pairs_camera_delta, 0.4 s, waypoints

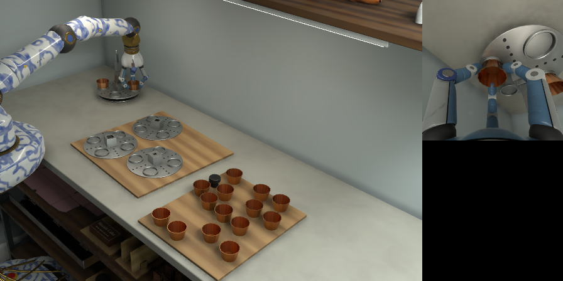R -320 -235 2096, -5 79 61, -94 -23 23, 42, tips 0 -30 146, 25 14 146, -26 14 146. Base. Camera 917, 4 -86 -50

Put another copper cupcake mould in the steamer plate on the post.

position x=+0 y=+0 z=+0 grip=+1 thumb thumb_x=+0 thumb_y=-1 thumb_z=+0 index index_x=+1 index_y=+1 index_z=+0 middle middle_x=-1 middle_y=+0 middle_z=+0 | base forward=+0 left=+0 turn_left=+0.0
